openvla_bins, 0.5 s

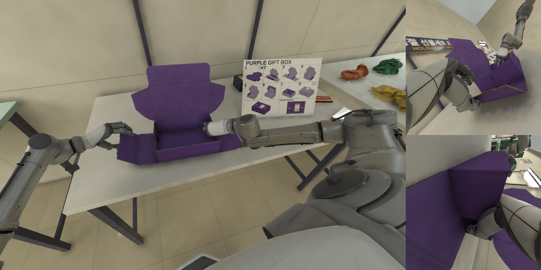R 39 -31 807, -18 -14 97, -97 17 -16, 0, tips 17 39 134, 29 52 135, 6 53 134, -12 52 132. L -324 21 678, 54 20 82, -57 80 19, 49, tips 13 -17 134, 24 -83 135, 6 -83 135, -11 -84 131. Base. Head -27 46. Camera 1387, 0 -69 -72

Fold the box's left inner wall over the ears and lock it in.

128 128 128 128 128 128 1 128 128 128 128 128 128 128 128 128 128 128 128 183 85 103 128 128 128 117 128 126 128 128 128 128 128 128 128 128 128 128 128 128 128 128 128
